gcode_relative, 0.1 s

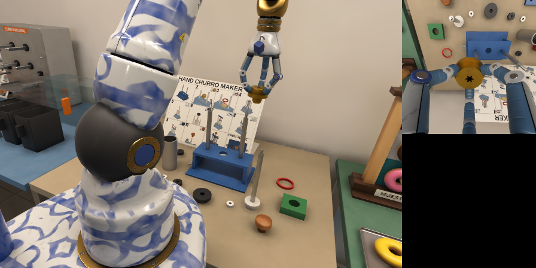R 526 -94 339, -1 -1 -100, 51 86 -1, 39, tips 0 -27 146, 24 15 146, -24 15 146. Base. Camera -162 -204 511, 83 34 -44, 40 -91 5

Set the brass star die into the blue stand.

G91 G1 X6.8 Y21.1 Z-5.5 A0.0 B0.0 C0.0 S24.5
